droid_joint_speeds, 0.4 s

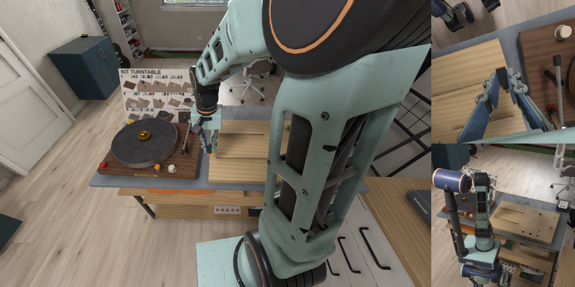R joints -7 10 8 118 -3 52 27, 410 93 159, 0 -1 -100, 19 98 -1, 17. Torso joints 355. Base. Camera -2 124 640, 66 -9 -74, -14 -99 0

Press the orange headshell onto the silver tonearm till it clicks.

[-0.40, 0.07, 0.20, -0.09, -0.06, 0.02, 0.66, 0.93, 0.000, 0.000, 0.000, 0.000]
